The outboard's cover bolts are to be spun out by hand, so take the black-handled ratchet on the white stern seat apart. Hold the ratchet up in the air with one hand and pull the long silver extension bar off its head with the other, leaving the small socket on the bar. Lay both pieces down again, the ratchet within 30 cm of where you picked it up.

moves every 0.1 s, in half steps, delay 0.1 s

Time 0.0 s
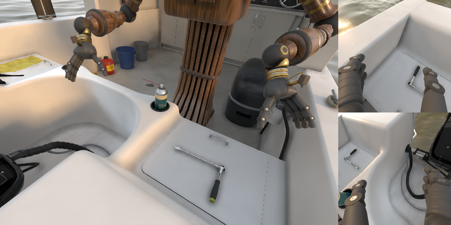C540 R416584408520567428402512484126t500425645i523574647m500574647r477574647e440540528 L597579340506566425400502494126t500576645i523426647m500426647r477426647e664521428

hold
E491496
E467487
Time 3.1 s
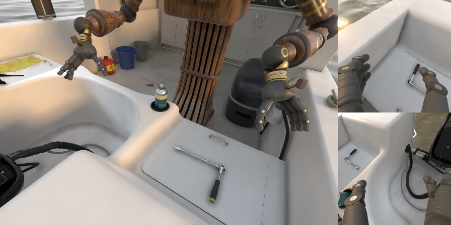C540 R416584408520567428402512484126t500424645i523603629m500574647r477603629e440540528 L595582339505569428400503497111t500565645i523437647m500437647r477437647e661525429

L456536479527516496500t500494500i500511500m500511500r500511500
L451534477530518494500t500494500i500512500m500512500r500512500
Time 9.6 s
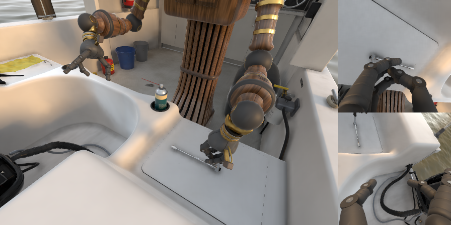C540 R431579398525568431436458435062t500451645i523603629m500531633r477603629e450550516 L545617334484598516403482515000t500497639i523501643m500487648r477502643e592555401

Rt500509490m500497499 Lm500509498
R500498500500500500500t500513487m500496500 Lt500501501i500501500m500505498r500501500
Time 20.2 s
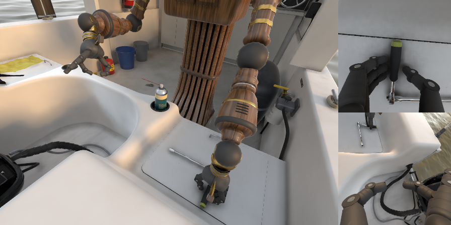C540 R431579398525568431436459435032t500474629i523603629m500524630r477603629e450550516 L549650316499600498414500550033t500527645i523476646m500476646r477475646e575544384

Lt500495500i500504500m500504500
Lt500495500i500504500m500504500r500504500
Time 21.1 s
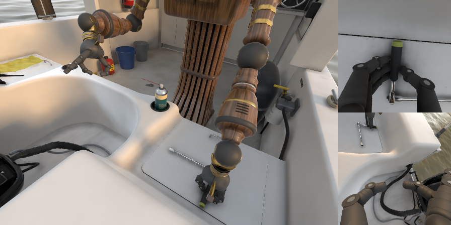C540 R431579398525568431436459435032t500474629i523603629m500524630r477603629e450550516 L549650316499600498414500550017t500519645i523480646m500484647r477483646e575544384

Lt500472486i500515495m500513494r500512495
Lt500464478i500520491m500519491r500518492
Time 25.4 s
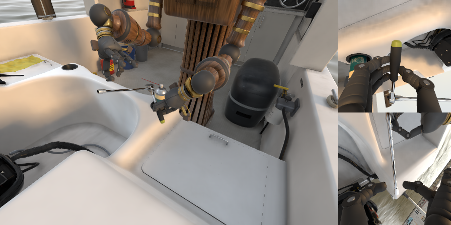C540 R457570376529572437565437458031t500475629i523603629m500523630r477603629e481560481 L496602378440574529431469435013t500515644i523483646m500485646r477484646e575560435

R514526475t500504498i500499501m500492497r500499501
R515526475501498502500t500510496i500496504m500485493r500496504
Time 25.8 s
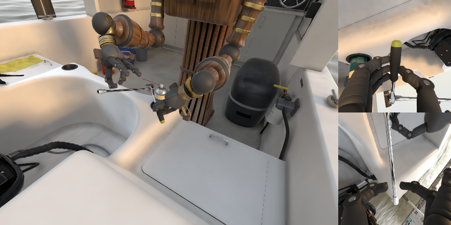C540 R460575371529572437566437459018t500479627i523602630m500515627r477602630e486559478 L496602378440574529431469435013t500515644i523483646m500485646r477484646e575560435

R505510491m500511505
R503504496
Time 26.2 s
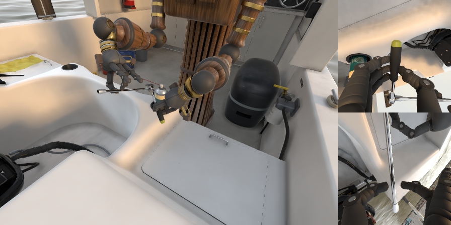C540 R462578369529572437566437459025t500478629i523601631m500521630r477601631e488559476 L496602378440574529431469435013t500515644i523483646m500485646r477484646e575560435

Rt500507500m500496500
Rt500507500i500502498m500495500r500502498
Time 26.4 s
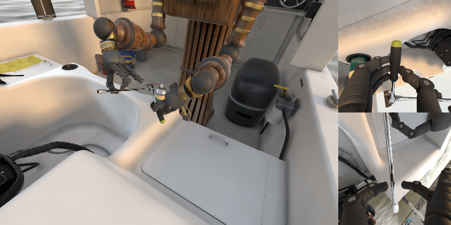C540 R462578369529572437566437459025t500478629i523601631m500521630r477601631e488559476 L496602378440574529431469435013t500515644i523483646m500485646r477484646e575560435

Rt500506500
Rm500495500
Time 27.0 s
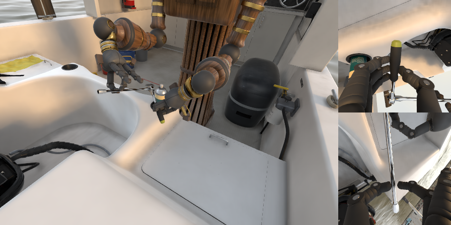C540 R462578369529572437566437459009t500485629i523600631m500512630r477600631e488559476 L496602378439574529431469435013t500515644i523483646m500485646r477484646e575560435

Rm500495500
Rt500504500m500495500
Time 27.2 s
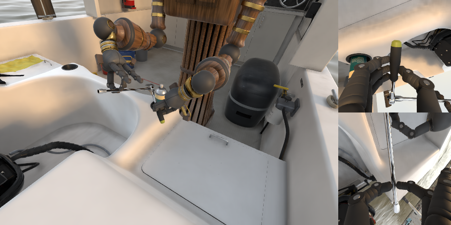C540 R462578369529572437566437459005t500487629i523600631m500509631r477600631e488559476 L496602378439574529431469435013t500515644i523483646m500485646r477485646e575560435

Rt500503498i500502498m500494497r500502498
Rt500511492i500499500m500482487r500499500
Rt500518486i500496503m500473476r500496503
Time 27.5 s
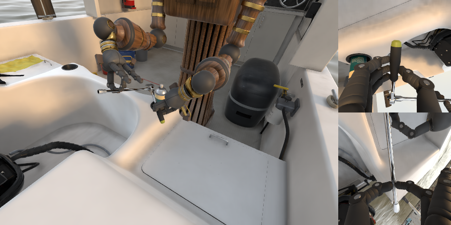C540 R462578369529572437566437459002t500488629i523599632m500508630r477599632e488559476 L496602378439574529431469435013t500515644i523483646m500485646r477485646e575560435

Rt500519484i500494505m500472473r500494505
Rt500520485i500495504m500471475r500495504 Lt500469482m500521491r500519491
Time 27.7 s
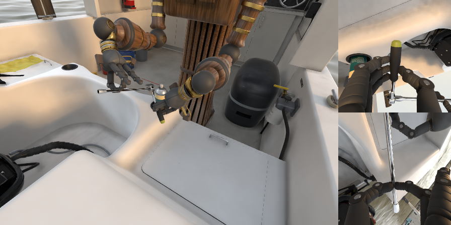C540 R462578369529572437566437459000t500489628i523595636m500507629r477595636e488559476 L496602378439574529431469435013t500515644i523483646m500485646r477485646e575560435

Rt500518488i500497502m500473477r500497502
Rm500473478r500498502
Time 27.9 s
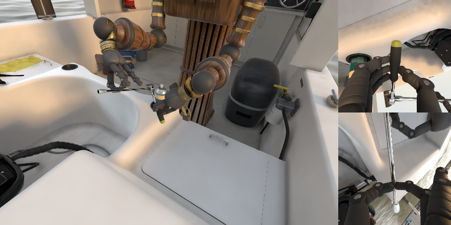C540 R462578369529572437566437459000t500489627i523592638m500507629r477592638e488559476 L496602378439574529431469435013t500516644i523483646m500485646r477485646e575560435

Rt500517488i500498501m500472477
Ri500497502r500498501
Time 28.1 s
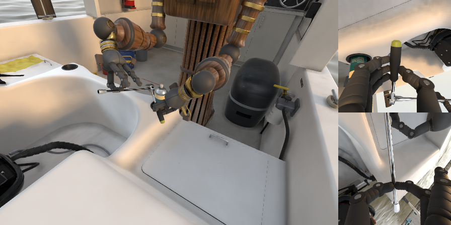C540 R462578369529572437566437459000t500490627i523591639m500507630r477591638e488559476 L496602378439574529431469435013t500516644i523483646m500485646r477485645e575560435

Ri500496502r500499501
R496498497
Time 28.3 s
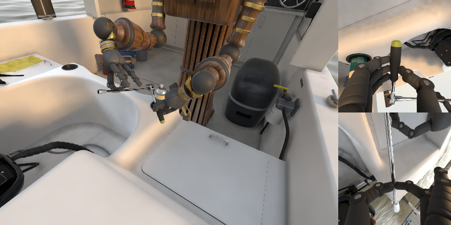C540 R462578369529572437566437459000t500490628i523589640m500507630r477588641e488559476 L496602378439574529431469435013t500516644i523483646m500485646r477485645e575560435

R493498495
R491496491i500496502m500472476
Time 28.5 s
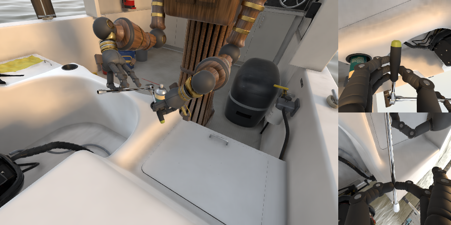C540 R461578368529572437566437459000t500489628i523586641m500507630r477588641e487559475 L496602378439574529431469435013t500516644i523483646m500485646r477485645e575560435

R489494487i500495503
R486492485498500501500
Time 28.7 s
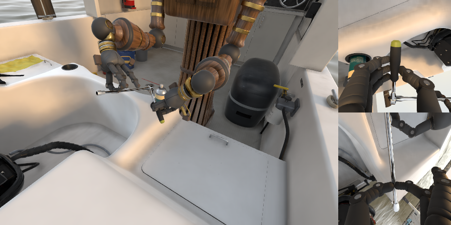C540 R460578367530572437566437459000t500489628i523584642m500507630r477588640e486559474 L496602378439574529431469434013t500516644i523483646m500486646r477486645e575560435

R482488482
R480486481t500518487m500472474 Lt500467481m500519491r500516493
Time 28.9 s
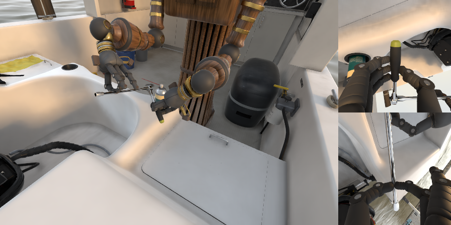C540 R460578366530572438566437459000t500489628i523582644m500507630r477588640e486559474 L496601377439574529431469434013t500517644i523483646m500487646r477487645e574560435

R477484480
R483492484t500519486m500471473r500501499
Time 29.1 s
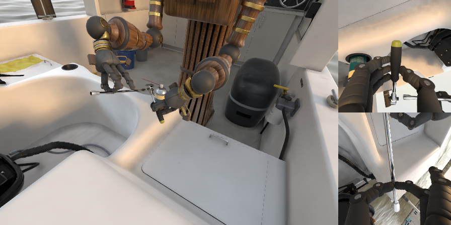C540 R457576364529572437566437459000t500489628i523581644m500507630r477588640e483558472 L496602378439574529431469434013t500517644i523484646m500486646r477487645e575560435

R485494483
R488494484
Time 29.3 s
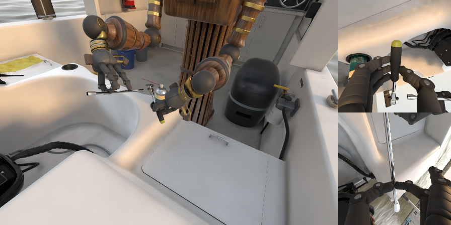C540 R455576362529572437566437459000t500490628i523581644m500507630r477588641e481557470 L496602378439574529431469435013t500517644i523484646m500486646r477486645e575560435

R490496489
R493496495
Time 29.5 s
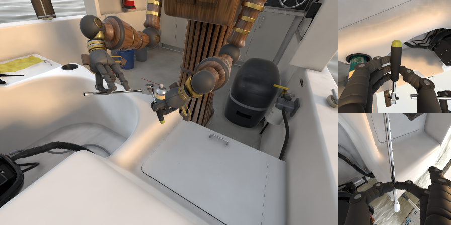C540 R454575360529572437566437459000t500490628i523581644m500507630r477586642e479557468 L496602378439574529431469435013t500517644i523484646m500486646r477486645e575560435

hold
hold
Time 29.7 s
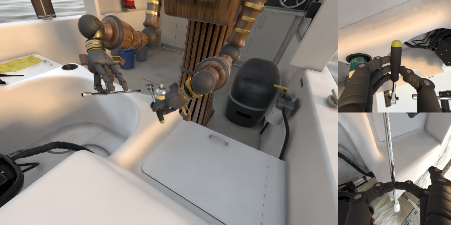C540 R453575360529572437566437459000t500490628i523581644m500507630r477585642e478556468 L496602378439574529431469435013t500517644i523484646m500486646r477486645e575560435

hold
R497506513502506499500 L505498496496502497500
R491516527506510499500 L510500488496506495500
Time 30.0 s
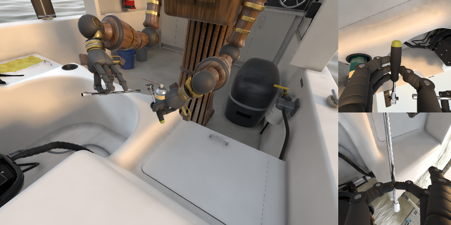C540 R453575360529572437566437459000t500490628i523581644m500507630r477585642e479557469 L497602378440574529431469435013t500517644i523484646m500486646r477486645e575560435

R483526542509516500500 L514502484494508496500
R476532552511522499500 L519504480493512495500
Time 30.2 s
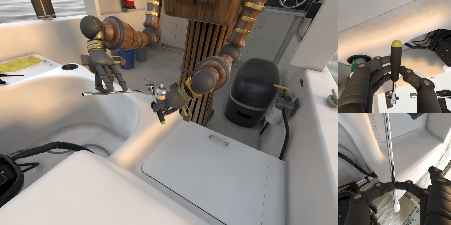C540 R452577363527573437564438455000t500490628i523581644m500507630r477585642e479557470 L497602377441575529429469437013t500517644i523484646m500486646r477486645e575560434

R470542566514526497500 L523506475489516492500
R466548577516530497500 L527506469486516489500
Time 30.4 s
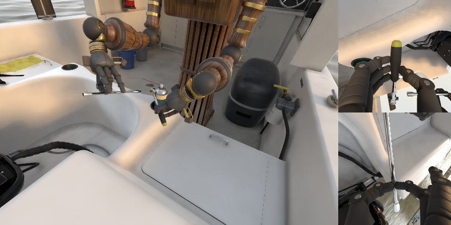C540 R449582370521576439559440445000t500490628i523581644m500507630r477585642e479559479 L500603374445578529425469442013t500517644i523484646m500486646r477486645e576560430

R463552583517532498500 L532508466486518489500
R464550585517532498500 L535508463486522489500
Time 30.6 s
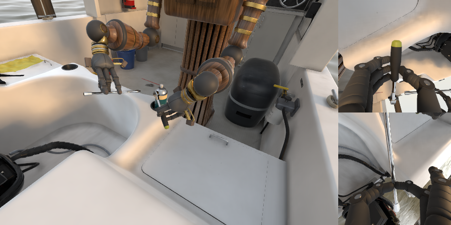C540 R446586377516579441553442438000t500490628i523581644m500507630r477585642e478560483 L503604371449581529421469447013t500517644i523484646m500486646r477486645e576560428

R466548586517532498500 L535508463485522487500
R464546586517534498500 L535510463485520487500
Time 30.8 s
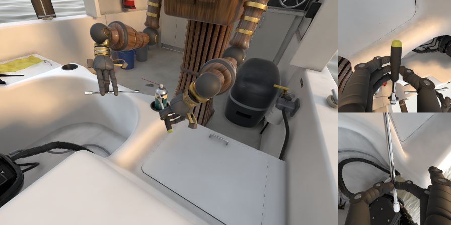C540 R441592386510583444544446428000t500490628i523581644m500507630r477585642e477560492 L507605367455585528416469456013t500517644i523484646m500486646r477486645e577560424

R465544588515534499500 L535510463485522487500
R466542590514534502500 L535512463485522487500
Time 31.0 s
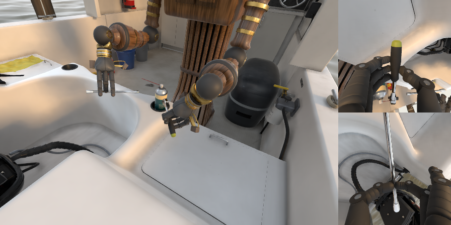C540 R437598396504586449534451420000t500490628i523581644m500507630r477585642e476560500 L511606363461588526411471464013t500517644i523484646m500486646r477486645e577559421

R470538593514534502500 L533514464483522488500
R472532594514534502500i500499500m500471472 L533516464483520488500
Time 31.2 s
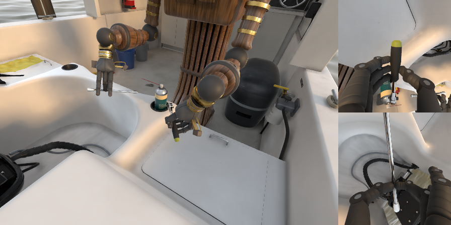C540 R433603406497589454523456413000t500490628i523581644m500507630r477585642e475559509 L515608358467591524407474474013t500517644i523484646m500486646r477486645e577559418

R474526597511534504500 L533518464485520487500
R478522600510534506500 L533520464485522487500
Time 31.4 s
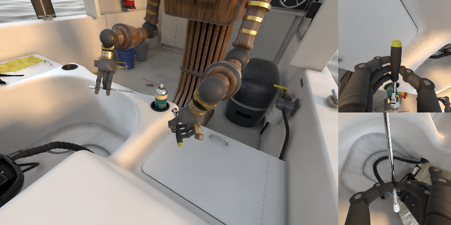C540 R430606416491591459511460409000t500490628i523581644m500507630r477585642e473557517 L519610354473594521404477483013t500517644i523484646m500486646r477486645e578558416

R481518603510534506500t500518487i500498501 L533524464485522487500
R486514603508536507500 L532528464483522488500
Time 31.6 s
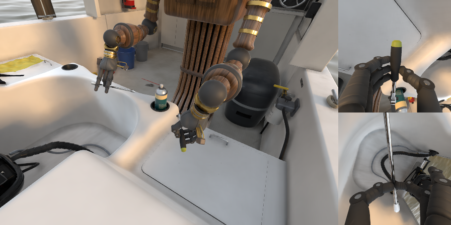C540 R427609428484592464500464407000t500490628i523580644m500507630r477585642e472554527 L522613350480596518402481493013t500517644i523484646m500486646r477486645e578558414

R493506604506536508500 L532536466483520488500
R499500603504536507500 L533546468486520489500
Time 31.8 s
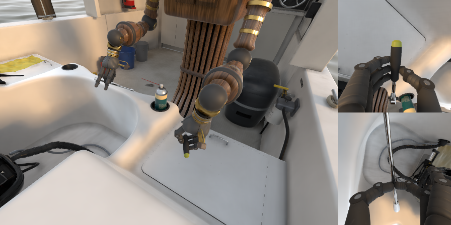C540 R425611439477592470488467407000t500490628i523579645m500507630r477585642e472549536 L526616346486598513401485502013t500517644i523484646m500486646r477486645e578557412

R502506599505534502500 L529556472486520489500
R502518590508532494500 L522562476487516491500
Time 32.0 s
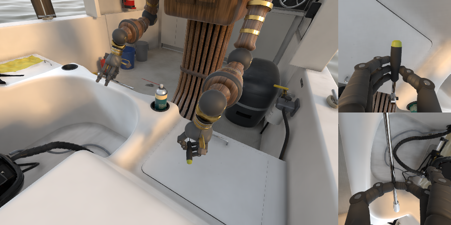C540 R425611451470592475476467408000t500489628i523578645m500507630r477585642e471543545 L530621342491599509401490511013t500517644i523484646m500486646r477486645e578557411

R499534567513526485500 L514562482490512494500
R496548542515518477500 L512560488493510495500
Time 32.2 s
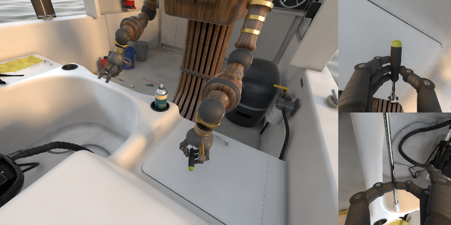C540 R425613461469593481465470411000t500489628i523578645m500507630r477585642e468538552 L533628339495600504402494517013t500517644i523484646m500486646r477486645e578557410

R494550521515510472500 L509556491493510495500
R496546511514506473500 L507550492494508496500
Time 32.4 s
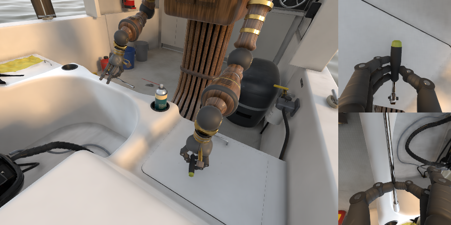C540 R425620467479597490455481413000t500489628i523578645m500507630r477585642e464539549 L534637337498600501403497522013t500517644i523484646m500486646r477486645e576556408

R496540506510504475500 L506540495494504496500
R497536504507504479500 L505534496496504497500
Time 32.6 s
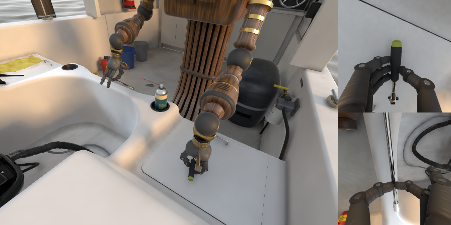C540 R425625468488599495452490413000t500489628i523578645m500507630r477585642e462541546 L535642336499600499403499525013t500517644i523484646m500486646r477486645e575556407

R497534504508502485500 L504530498
R499534503505502488500 L504524498
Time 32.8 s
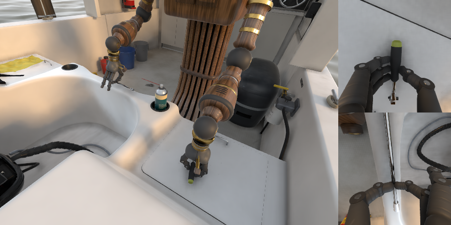C540 R425628468495600497450495413000t500489628i523578645m500507630r477585642e461542544 L535645336500600498404500526013t500517644i523484646m500486646r477486645e575555406

R498526501 L502516499498500501500
R498518501501500497500 L500510500
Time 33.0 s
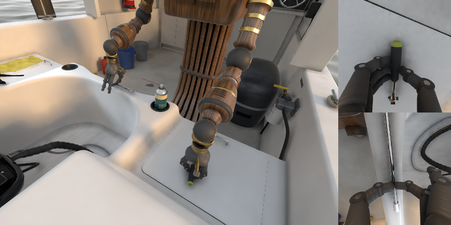C540 R424633469500600500449500414000t500489628i523578645m500507630r477585642e462544540 L536649336500600498404500527013t500517644i523484646m500486646r477486645e574555405

hold
R501504502
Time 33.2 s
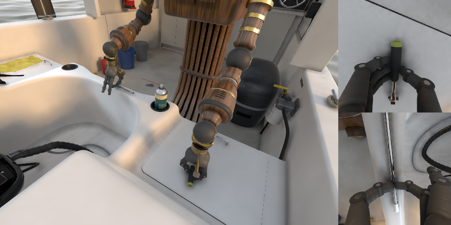C540 R424634469500600500449500414000t500489628i523578645m500507630r477585642e462545539 L536650336500600498404500527013t500517644i523484646m500486646r477486645e574555405

hold
hold
Rt500509495m500482488r500502499 L500500500t500482492i500509497m500510496r500509497
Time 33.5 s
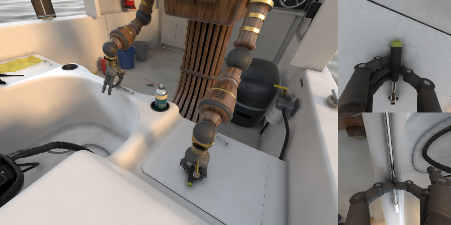C540 R424634469500600500450500414000t500489628i523578645m500507630r477585642e462545539 L536650336500600498404500527013t500517644i523484646m500486646r477486645e574555405

Rt500500501m500499500r500501500 Lt500499500i500501500m500501500r500501500
Rt500498500m500501500 Lt500502500i500499500m500499500r500499500
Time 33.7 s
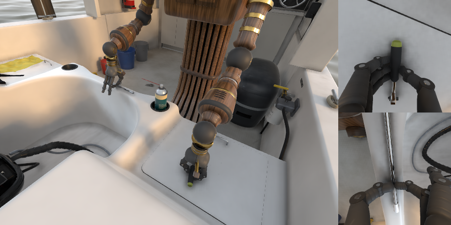C540 R424634469500600500450500414000t500489628i523578645m500507630r477585642e462545539 L536650336500600498404500527014t500517644i523483646m500486646r477486645e574555405

Rt500497500m500502500 Lt500503500i500498500m500498500r500498500
Rt500496499m500503500r500499500 Lt500503500i500497500m500497500r500497500
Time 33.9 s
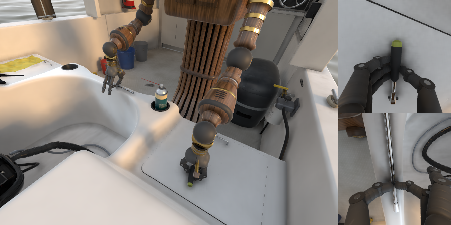C540 R424634469500600500450500414003t500488628i523578645m500508630r477585642e462545539 L536650336500600498404500527017t500519645i523482646m500484646r477484646e574554405

Rt500492500i500507496m500510500r500505497 Lt500507500i500492500m500491500r500492500
Rt500490501i500514492m500512500r500511492 Lt500509500m500490500r500491500
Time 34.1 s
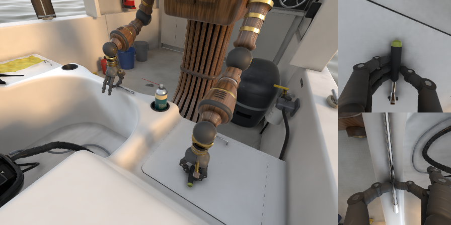C540 R424634469500600500449500414006t500486628i523578645m500509630r477585642e462545539 L536650336500600498404500527020t500520644i523480646m500483646r477483646e574555405

Ri500516491m500508500r500512492 Lt500510500i500495500m500492500
Rt500498501i500515490r500506495 Lt500508500m500496500r500496501
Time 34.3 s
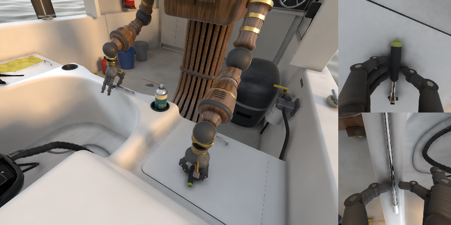C540 R424634469500600500449500414022t500479628i523590639m500518630r477592638e462545539 L536650336500600498404500527033t500526644i523475646m500475646r477476646e574555405

Ri500511491r500505496 Lt500503500
R500492500t500497500i500505496m500505500r500504497 L500494500t500505500i500494500m500494500r500492501
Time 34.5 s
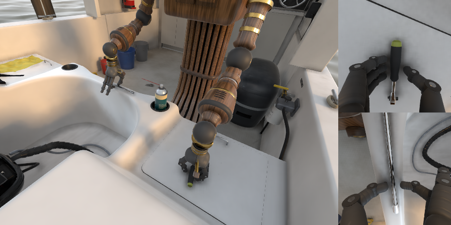C540 R424634469500600500449500414023t500478629i523596635m500519630r477594637e462545539 L536650336500600498404500527038t500530645i523474646m500474646r477475646e574555405

R500480500t500496500i500506495r500505496 L500482500r500491500
R500464500499500503500i500506495 L501466502498500501500r500494500
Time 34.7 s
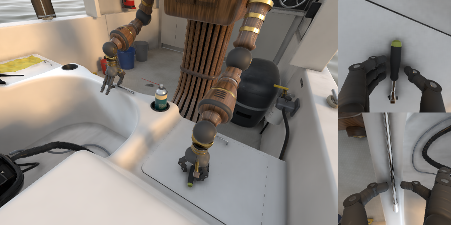C540 R424633469500600500449500414025t500478629i523597634m500521630r477595636e462545539 L536649336500600498404500527042t500531645i523472646m500472646r477472647e574555405

R497448499498500505500r500504497 L501450502495500503500
R495432498495500509500r500504497 L502438504489500505500
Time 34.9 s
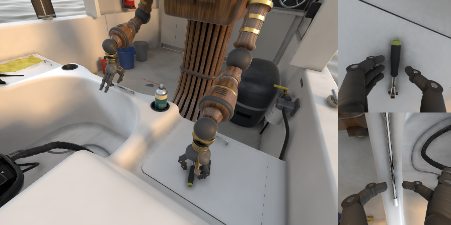C540 R424627469498600499450498414030t500475628i523602630m500523630r477597634e459541543 L536643336499600496404500527047t500533644i523469646m500469646r477468646e577556409

R492422497494500514500 L504432507480500510500
R488424495492500520500r500504496 L506434508476500514500
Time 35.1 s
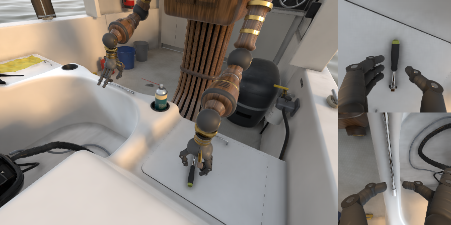C540 R423620468495600498450495414031t500475628i523602630m500523630r477599633e457539545 L536637336497600491404499527047t500533644i523469646m500469646r477468646e578557412

R488432495492500520500 L504442509474500515500
R489446496493500517500r500504496 L504450509476500514500
